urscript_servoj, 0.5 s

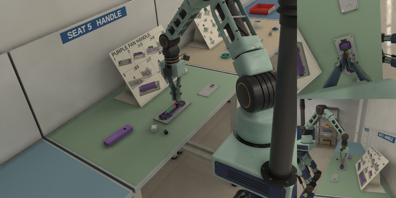R joints 37 42 17 97 -17 44 -102, 504 -215 61, -1 0 -100, -100 0 1, 11. Torso joints 353. Base. Camera -246 725 785, 60 -61 -51, -76 -63 -14
servoj([0.6456, 0.7352, 0.3007, 1.6928, -0.2957, 0.7629, -1.7762])
rq_move(235)
set_torso([0.353])
set_base([0.000, 0.000, 0.0000])

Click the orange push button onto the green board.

servoj([0.6511, 0.7520, 0.2986, 1.6914, -0.2911, 0.7478, -1.7727])
rq_move(255)
